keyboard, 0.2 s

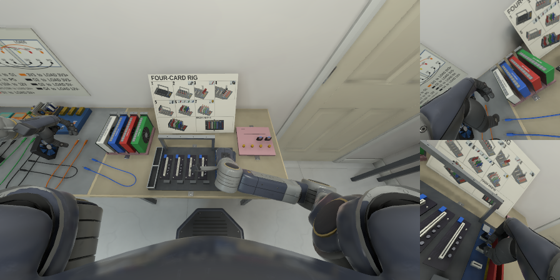R 46 589 254, -1 100 7, 9 -7 99, 0, tips 15 38 124, 16 55 126, 6 45 63, -10 43 56, -21 41 54. L -530 439 288, 0 100 0, 0 0 -100, 37, tips 15 -21 124, 24 -73 125, 7 -73 125, -10 -40 66, -22 -39 60. Base. Head 0 57. Camera 647, 0 84 54, 100 0 0

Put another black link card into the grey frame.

R> f2
